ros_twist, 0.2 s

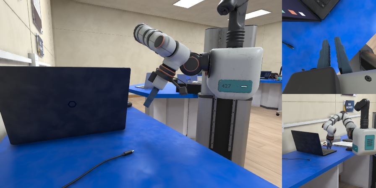R 260 -314 110, 3 -49 -87, -99 -15 5, 15. Camera 816 -149 237, -93 -32 -16, -33 95 1

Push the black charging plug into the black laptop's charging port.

twist: {linear: {x: -0.021, y: -0.130, z: -0.153}, angular: {x: -0.60, y: -0.50, z: -1.09}}
gripper: {position: 0.000}
